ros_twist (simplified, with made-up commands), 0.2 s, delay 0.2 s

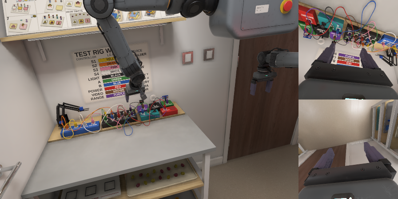R 175 -260 961, 0 0 -100, 0 100 0, 94. L 268 498 1021, 58 9 -81, -16 99 -1, 78. Base. Camera -687 553 1431, 90 -13 -41, -19 -98 -10

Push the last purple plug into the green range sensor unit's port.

finished: true
